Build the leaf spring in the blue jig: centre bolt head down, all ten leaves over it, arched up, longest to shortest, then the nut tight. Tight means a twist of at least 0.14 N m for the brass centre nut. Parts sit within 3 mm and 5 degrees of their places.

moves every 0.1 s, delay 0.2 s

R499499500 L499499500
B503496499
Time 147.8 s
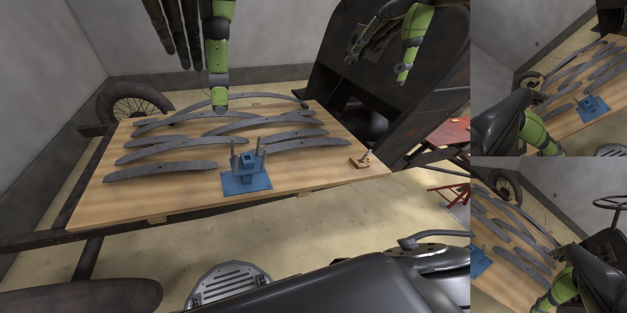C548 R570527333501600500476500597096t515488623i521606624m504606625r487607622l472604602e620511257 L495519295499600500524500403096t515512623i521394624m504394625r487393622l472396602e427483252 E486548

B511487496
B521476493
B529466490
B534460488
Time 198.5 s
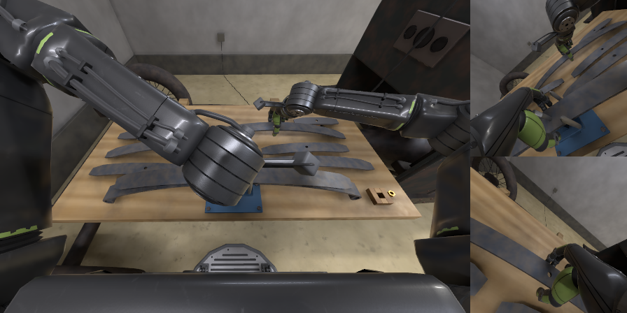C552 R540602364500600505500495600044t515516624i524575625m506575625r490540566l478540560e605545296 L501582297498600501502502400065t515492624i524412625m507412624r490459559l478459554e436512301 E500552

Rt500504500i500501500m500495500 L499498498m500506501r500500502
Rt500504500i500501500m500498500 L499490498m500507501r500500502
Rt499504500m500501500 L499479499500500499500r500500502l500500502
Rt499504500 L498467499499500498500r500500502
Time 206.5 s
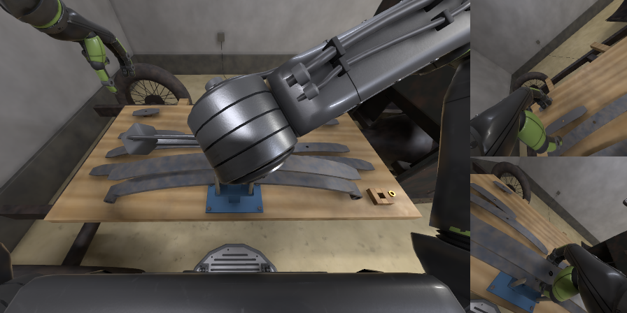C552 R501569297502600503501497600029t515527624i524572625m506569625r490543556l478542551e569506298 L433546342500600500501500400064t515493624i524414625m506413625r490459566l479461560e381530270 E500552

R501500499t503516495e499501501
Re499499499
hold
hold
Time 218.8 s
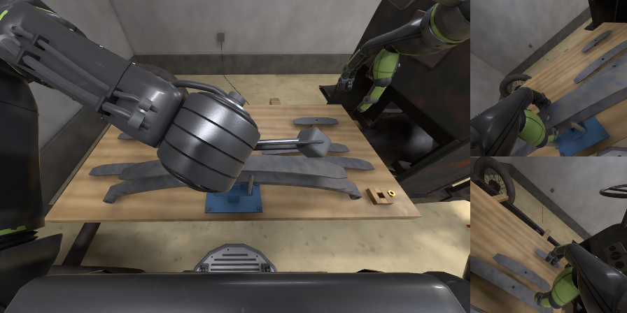C552 R568546327500600500499500600065t515507624i524587625m506587625r490540566l478539559e626531266 L501572297502600503502503400027t515475624i524430625m506436625r490457556l478459551e431512300 E500552

R496533498502500500500 L500509500499500501500
R495543497502500500500e508516490 L499511499
R494548497502500500500e507515490 L499506499
R494548497502500500500
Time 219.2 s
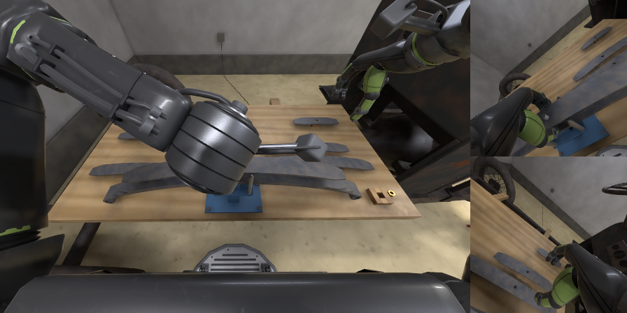C552 R567557327500600502499498600065t515507624i524587625m506587625r490540566l478539559e629537264 L501576297501600502502502400027t515475624i524430625m506435625r490457556l478459551e433514302 E500552

R495548497502500500500
R496547497
R497544497501500501500
R498540498
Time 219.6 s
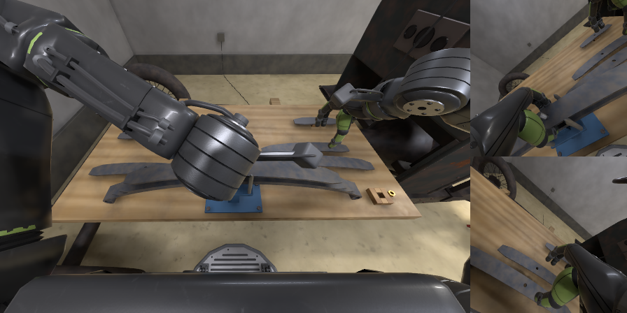C552 R565582326500600504499496600065t515507624i524587625m506587625r490540566l478539559e630544261 L501578297501600502502502400027t515475624i524430625m506435625r490457556l478459551e433515302 E500552

R499532498
R499523498
R499511499
R499502499
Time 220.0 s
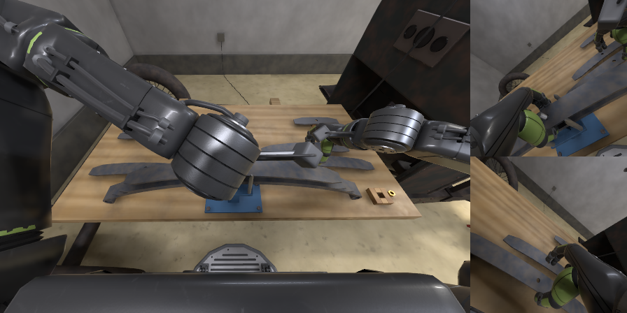C552 R564597326500600505499495600065t515507624i524587625m506587625r490540566l478539559e631549260 L501578297501600502502502400027t515475624i524430625m506435625r490457556l478459551e433515302 E500552

hold
hold
hold
hold
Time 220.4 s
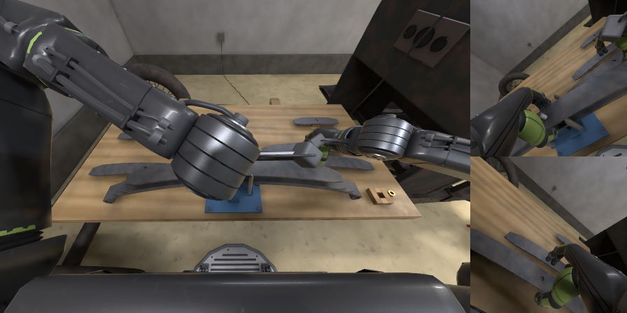C552 R564598326500600505499495600065t515507624i524587625m506587625r490540566l478539559e631549260 L501578297501600502502502400027t515475624i524430625m506435625r490457556l478459551e433515302 E500552

R499498500
hold
hold
hold
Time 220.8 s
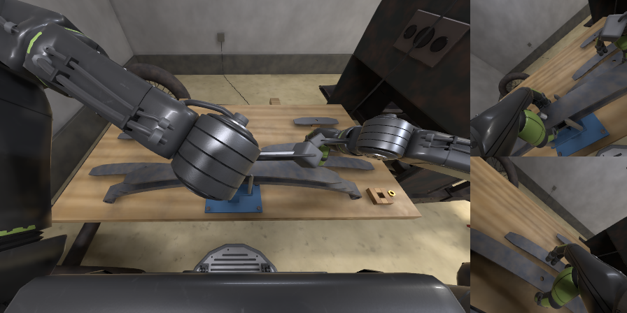C552 R564598326500600505499495600065t515507624i524587625m506587625r490540566l478539559e631549260 L501578297501600502502502400027t515475624i524430625m506435625r490457556l478459551e433515302 E500552

R500505499t500504500i500495500m500495500 L499500499t501493498i499504499m500503499
R501511500500501500500 Lt499500500i500501500m500501500
R501516500t500504500i500495500m500495500e499501500 L499500498t500502500i500498500m500498500
R500518499t500504500i500495500m500495500 Lt500503500i500495500m500495500
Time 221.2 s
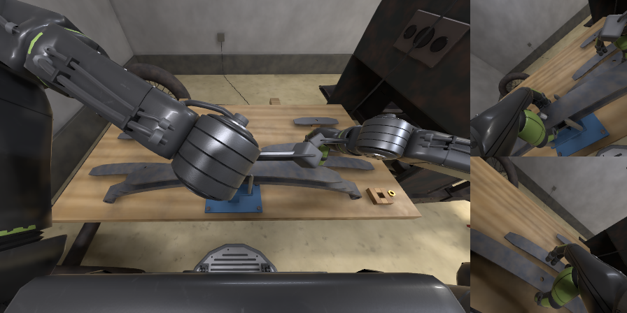C552 R565600326500600505500495600058t515510624i524583625m506583625r490540566l478539559e631550261 L501578297501600503502503400028t515477624i524430625m506436625r490457556l478459551e433515302 E500552

R500514499t500504500i500495500m500495500 L499502499t500507500i500489500m500484501r500501502l500501501
R499510499t500504500i500495500m500495500 Lt500516499i500482499m500475500r500503503l500502505
R499504499t500504500i500495500m500495500 L499503499t500515500i500488500m500472501r500502506l500501504
Rt500504500i500495500m500495500 L498504500t500507500i500495500m500480499r500501504
